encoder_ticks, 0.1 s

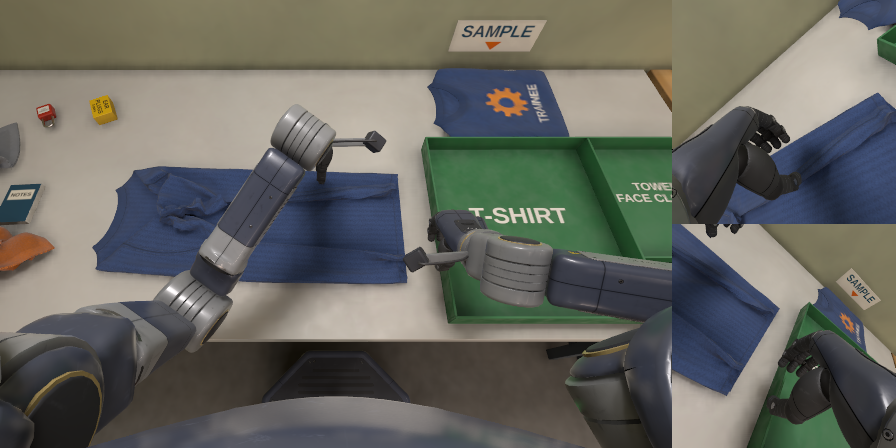R joints 72 73 -129 134 11 -70 85, 339 -188 120, 0 0 -100, 100 0 0, 42, tips 15 19 124, 21 75 125, 4 76 125, -13 76 122, -28 77 109. L joints -3 29 -33 94 -6 -88 35, 517 28 138, 0 0 -100, -100 0 0, 42, tips 15 -18 124, 21 -75 125, 4 -76 125, -12 -76 122, -27 -78 110. Torso joints 640. Base. Head 0 62. Camera 97 -1 682, 47 0 -88, 0 -100 0
2862,2874,575,3578,2175,1249,3014,42,15,19,124,21,75,125,4,76,125,-13,76,122,-28,77,109,2017,2378,1673,3117,1982,1043,2450,42,15,-18,124,21,-75,125,4,-76,125,-12,-76,122,-27,-78,110,640,0,0,2048,2048,2754

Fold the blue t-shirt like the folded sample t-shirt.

2838,2840,564,3563,2151,1226,3024,42,15,18,124,21,75,125,4,76,125,-12,75,122,-27,77,109,1959,2428,1672,3023,1982,1077,2505,42,15,-19,124,21,-75,125,4,-76,125,-12,-76,122,-27,-78,110,640,0,0,2048,2048,2754
